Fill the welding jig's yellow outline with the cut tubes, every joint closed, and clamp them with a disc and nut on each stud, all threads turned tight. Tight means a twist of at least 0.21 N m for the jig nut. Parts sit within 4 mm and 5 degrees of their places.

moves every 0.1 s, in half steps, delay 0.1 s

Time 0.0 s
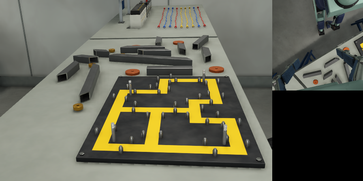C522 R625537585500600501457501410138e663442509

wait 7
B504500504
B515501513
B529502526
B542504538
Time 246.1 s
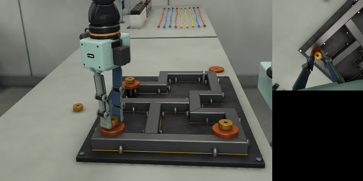C522 R482582415499600499574501567028e548455432

R501500497499612498500e506500468
R501500497499612498500
R499500498501612497500
R499500498501610497500
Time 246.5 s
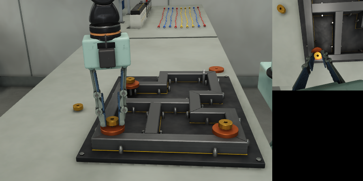C522 R482582416499600499599501488028e550455426

R499500498499612498500
R499500498499612498500
R499500498499610498500
R499500498499612498500e504504467
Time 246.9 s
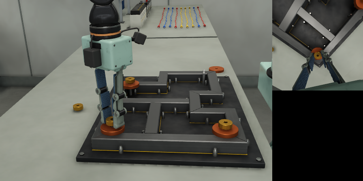C522 R482582416500600500557500418028e551456421

R499500498499614498500
R499500498499610498500
R499500498499610498500
R499500498499610498500
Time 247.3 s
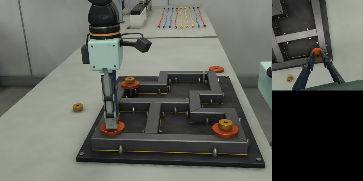C522 R482582416500600499476499403028e551457414

R499500498499612498500e504510464
R500500500501612497500
R500500500501612497500
R500500500501612497500
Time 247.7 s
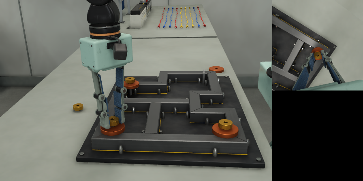C522 R482582416500600499411499455028e552459406

R500500500501610497500
R500500500501612497500
R500500500500610496500e502524454
R500500500500610496500
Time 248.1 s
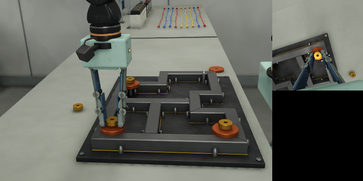C522 R482582416499600499407499538028e553463398

R500500500500610496500
R500500500500614496500
R502500499500612496500
R502500499500610496500
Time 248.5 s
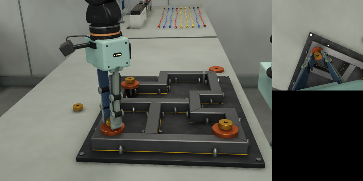C522 R482582416499600499467501594028e554468390

R502500499501612497500e499536458
R502500499501586497500
R501500497501540497500
hold
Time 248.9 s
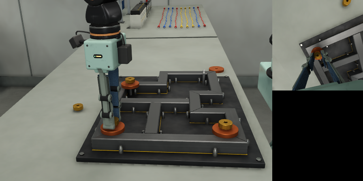C522 R482581417499600499536501593028e554473383

hold
R501500497500498500510
hold
hold
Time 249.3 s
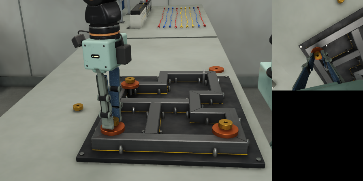C522 R482581416499600499537501593032e554473383

hold
R501500502500492500500
R501500502500452500500
R501500502499410503500
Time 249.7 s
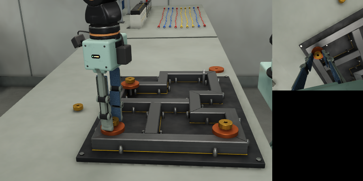C522 R482581416500600499531501595038e554472385

R498500501499390503500
R500500500499390503500
R500500500499390503500e499476534
R500500500499388503500
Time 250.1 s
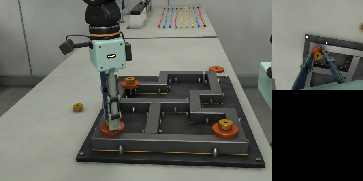C522 R482582416500600499451501587038e553466393

R500500500499388503500
R500498500499388503500
R500498500499390503500
R500500500499390503500
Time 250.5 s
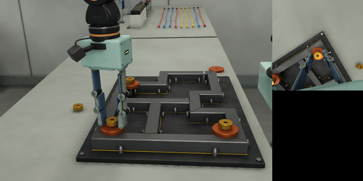C522 R482582416500600499402500521038e553461402

R500500500499388503500
R500500500499388503500
R500500500501390502500
R500500500501390502500
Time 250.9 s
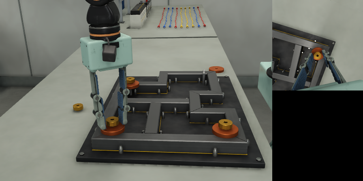C522 R482582416500600499420499440038e552458410

R500498500499390503500e497492526
R500498500499388503500
R500500500501388502500
R501500502500388500500
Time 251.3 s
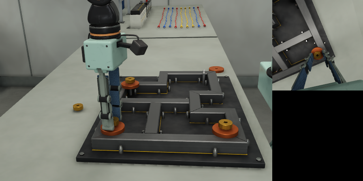C522 R482582416499600499493499400038e551456416

R500500500500390500500
R500500500499390503500
R500500500499390503500
R500500500500390500500
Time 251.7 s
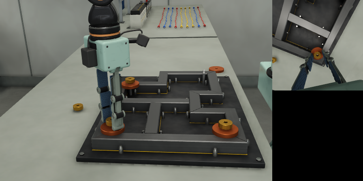C522 R482582416499600499570500429038e550455423

R500500500500390500500
R500500500501390502500
R500500500499388503500
R500500500500388500500e496500520
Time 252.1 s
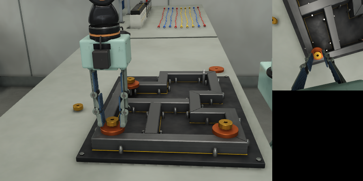C522 R482582415500600499600501506038e549455429

R500500500500390500500
R499500498501388502500
R501500502499388503500
R501500502500390500500
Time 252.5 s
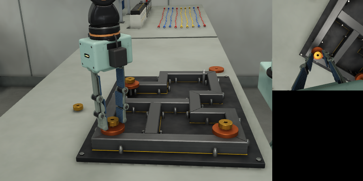C522 R482582415499600500561501579038e548455434

R500500500500392500500
R499500498500398500500
R500500500500436500500
R500500500500478500462
